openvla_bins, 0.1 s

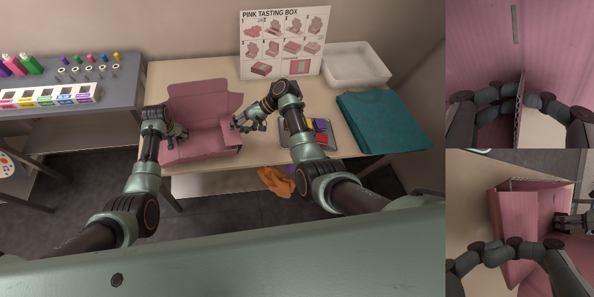R 51 -74 802, -66 47 59, -73 -21 -65, 4, tips 0 -29 132, 12 -22 98, -12 6 148. L -190 -42 866, 9 26 96, -99 14 6, 0, tips 0 10 128, 12 -5 130, -12 -5 130. Base. Camera 747, 0 -49 -87

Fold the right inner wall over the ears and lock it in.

128 128 128 128 128 128 6 128 128 128 128 128 128 128 128 128 128 128 128 128 128 128 0 128 128 128 128 128 128 128 127 129 128 128 128
